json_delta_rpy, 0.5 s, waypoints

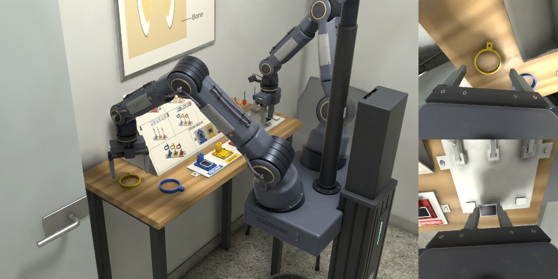R 386 -282 907, 1 0 -100, -2 -100 0, 40. L 521 338 911, 0 0 -100, -55 -83 0, 100. Base. Camera -602 1306 1868, 55 -68 -50, -78 -63 0

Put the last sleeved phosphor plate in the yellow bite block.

{"right": {"position": {"x": -22.3, "y": 171.8, "z": 8.9}, "rotation": {"roll": 0.0, "pitch": 0.5, "yaw": 0.6}, "grip": 0.01}, "left": {"position": {"x": 0.2, "y": 0.3, "z": -0.2}}, "base": {"forward": 0.2, "left": -0.1, "turn_left": 0.0}}
